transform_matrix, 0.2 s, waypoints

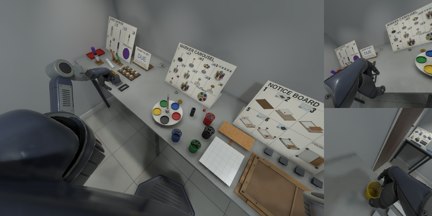R 389 -791 88, 26 1 -97, 4 -100 0, 41, tips 15 9 125, 15 85 126, 6 44 75, -10 40 66, -21 39 60. L 451 471 227, 17 -20 -96, -98 -4 -17, 22, tips 15 -21 125, 15 -73 126, 7 -43 74, -10 -40 66, -22 -39 60. Base. Camera 101 28 680, 55 23 -81, 39 -92 0
right matrix: 0.965 0.042 0.259 0.389 0.040 -0.999 0.011 -0.791 0.260 -0.001 -0.966 0.088; gripper: 0.041; thumb: 0.015 0.009 0.125; index: 0.015 0.085 0.126; middle: 0.006 0.044 0.075; ring: -0.010 0.040 0.066; little: -0.021 0.039 0.060
left matrix: 0.007 -0.985 0.174 0.451 -0.978 -0.043 -0.204 0.471 0.208 -0.169 -0.963 0.227; gripper: 0.022; thumb: 0.015 -0.021 0.125; index: 0.015 -0.073 0.126; middle: 0.007 -0.043 0.074; ring: -0.010 -0.040 0.066; little: -0.022 -0.039 0.060
base: 0.000 0.000 0.000

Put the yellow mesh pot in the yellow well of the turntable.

right matrix: 0.965 0.041 0.259 0.389 0.040 -0.999 0.010 -0.791 0.260 0.001 -0.966 0.070; thumb: 0.015 0.008 0.125; ring: -0.010 0.040 0.067
left matrix: 0.007 -0.985 0.174 0.451 -0.978 -0.043 -0.204 0.470 0.208 -0.169 -0.963 0.227; gripper: 0.023; thumb: 0.015 -0.020 0.125; middle: 0.007 -0.044 0.073; little: -0.022 -0.040 0.059
base: 0.000 0.001 0.001
